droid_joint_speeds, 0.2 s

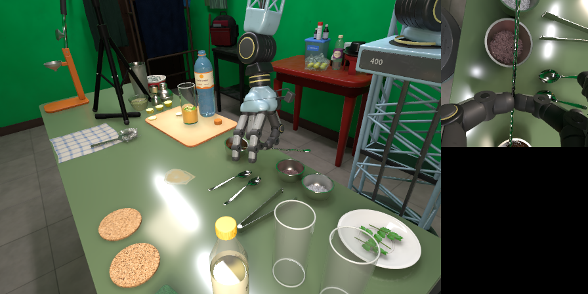R joints 32 39 5 128 55 23 -89, 544 -131 66, 17 34 -93, 97 11 22, 0, tips 0 -12 158, 30 95 176, 0 7 161, -30 95 176. Torso joints 578. Camera 1013 353 475, -47 -72 -51, -82 57 -7

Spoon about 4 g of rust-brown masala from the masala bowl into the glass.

[0.09, -0.01, 0.36, 0.20, 0.35, -0.79, -0.32, 1.00, 0.000, 0.000, 0.000, 0.000, 0.000, 0.000, 0.000, 0.000, 0.000, 0.000, 0.000, 0.000, 0.000]
